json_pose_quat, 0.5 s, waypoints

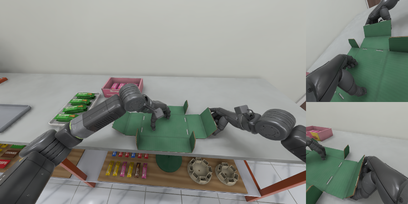R 540 -206 797, 2 56 -83, 100 -1 2, 30, tips 15 16 107, 16 78 108, 6 44 74, -10 40 66, -22 39 60. L 544 -2 797, -6 -10 -99, -76 65 -2, 77, tips 15 0 124, 21 -92 125, 4 -90 124, -12 -93 122, -28 -94 107. Base. Head 4 28. Camera 199 4 1222, 75 6 -66, 7 -100 -2
{"right": {"position": [0.540, -0.206, 0.797], "rotation": [0.199, -0.678, -0.674, -0.216], "gripper": 0.030, "thumb": [0.015, 0.016, 0.107], "index": [0.016, 0.078, 0.108], "middle": [0.006, 0.044, 0.074], "ring": [-0.010, 0.040, 0.066], "little": [-0.022, 0.039, 0.060]}, "left": {"position": [0.544, -0.002, 0.797], "rotation": [0.047, 0.418, -0.907, 0.035], "gripper": 0.077, "thumb": [0.015, 0.000, 0.124], "index": [0.021, -0.092, 0.125], "middle": [0.004, -0.090, 0.124], "ring": [-0.012, -0.093, 0.122], "little": [-0.028, -0.094, 0.107]}, "base": [0.000, 0.000, 0.000], "head": [0.069, 0.489]}

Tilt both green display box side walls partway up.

{"right": {"position": [0.542, -0.173, 0.834], "gripper": 0.031, "thumb": [0.016, 0.016, 0.107], "index": [0.016, 0.079, 0.107], "little": [-0.021, 0.039, 0.059]}, "left": {"position": [0.542, -0.001, 0.783], "rotation": [0.051, 0.419, -0.906, 0.038], "gripper": 0.076, "thumb": [0.015, -0.004, 0.125], "middle": [0.004, -0.094, 0.126], "little": [-0.028, -0.095, 0.107]}}
